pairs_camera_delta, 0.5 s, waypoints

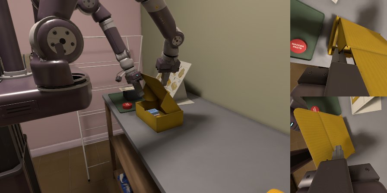R 90 -67 811, -11 74 66, 96 -11 27, 0. L -23 -15 931, 40 87 29, 52 4 -85, 4. Base. Camera 1272, -3 -94 -33

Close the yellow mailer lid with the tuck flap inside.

R: position x=-15 y=+10 z=+28 rotation rx=+2.6 ry=-9.6 rz=-6.9 grip=+3 | L: position x=+0 y=+0 z=+0 rotation rx=+0.2 ry=+0.0 rz=+0.2 grip=+2 | base forward=+0 left=+0 turn_left=+0.0
